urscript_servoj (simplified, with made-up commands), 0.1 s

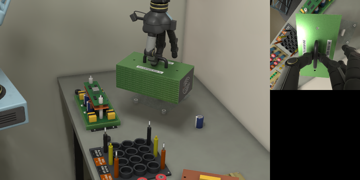R joints 22 19 10 107 -5 57 -39, 630 -150 281, -4 -2 -100, 87 49 -4, 0, tips 0 -8 174, 30 95 175, 0 2 177, -30 95 175. Torso joints 540. Base. Camera -179 -1329 922, 46 75 -47, 86 -52 2
servoj([0.3887, 0.3232, 0.1728, 1.8716, -0.0947, 0.9881, -0.6852])
rq_move(255)
set_thumb([0.000, -0.008, 0.174])
set_index([0.030, 0.095, 0.175])
set_middle([0.000, 0.002, 0.177])
set_ring([-0.030, 0.095, 0.175])
set_torso([0.540])
set_base([0.000, 0.000, 0.0000])

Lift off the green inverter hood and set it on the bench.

servoj([0.4745, 0.4000, 0.2167, 1.7773, -0.1365, 0.9971, -0.8879])
set_thumb([0.000, 0.005, 0.167])
set_middle([0.000, -0.018, 0.165])
set_base([0.000, 0.000, -0.0003])
